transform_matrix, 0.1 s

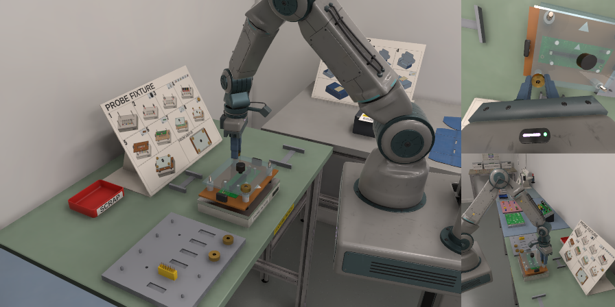R 481 -164 112, 0 0 -100, -2 100 0, 25. Base. Camera 204 920 725, 23 -84 -48, -96 -26 0
matrix: -1.000 -0.018 -0.002 0.481 -0.018 1.000 -0.001 -0.164 0.002 -0.001 -1.000 0.112; gripper: 0.025
base: 0.000 0.000 0.000

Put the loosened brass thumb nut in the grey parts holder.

matrix: -0.852 -0.523 -0.002 0.481 -0.523 0.852 -0.002 -0.164 0.003 -0.001 -1.000 0.113; gripper: 0.022
